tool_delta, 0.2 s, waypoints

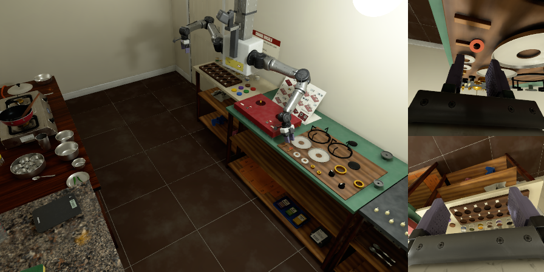R -186 1027 2564, 0 100 0, -42 0 91, 94. L 613 1307 1557, 28 87 -41, 84 -1 55, 36. Base. Camera 2165, -1 63 78, 100 1 0

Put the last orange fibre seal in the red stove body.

R500500500 L500500500500499500500 B500500500
